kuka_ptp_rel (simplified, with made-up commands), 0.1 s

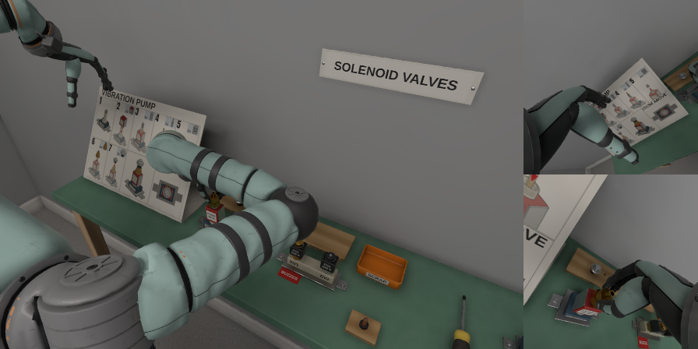R joints 83 38 -66 117 103 -141 161, 468 -57 108, 0 0 -100, 94 -35 0, 16, tips 13 25 104, 19 53 105, 6 54 105. L joints 150 78 -91 128 141 -109 124, 360 154 370, 0 0 -100, -98 -19 0, 81, tips 13 10 103, 18 -89 104, 3 -90 105. Torso joints 232. Base. Camera -1 -476 617, 70 41 -58, 51 -86 1

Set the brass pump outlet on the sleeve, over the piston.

R: PTP_REL {A1 0.28, A2 0.13, A3 -0.44, A4 -0.04, A5 -0.30, A6 0.70, A7 -0.25}
R: GRIP(2.0)
R: SET_thumb({thumb_x -1.8, thumb_y -10.4, thumb_z 4.0})
R: SET_index({index_x 0.8, index_y 4.4, index_z 1.6})
R: SET_middle({middle_x 0.7, middle_y 4.5, middle_z 2.0})
L: PTP_REL {A1 -0.11, A2 0.01, A3 -0.01, A4 0.07, A5 -0.12, A6 0.09, A7 0.00}
